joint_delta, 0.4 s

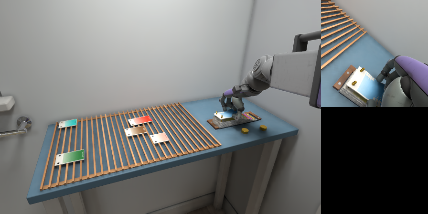R joints 25 76 143 21 -43 -36, 711 -236 36, 0 0 -100, 100 -1 0, 18, tips 16 22 105, 17 75 105, 7 35 83, -9 30 75, -18 31 67. Torso joints 692. Base. Camera 192 208 396, 84 -29 -45, -33 -94 -1

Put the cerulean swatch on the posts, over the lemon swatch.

R500492502503507496498t500501499i500498500m500500500r500500499l501500501 B500500500
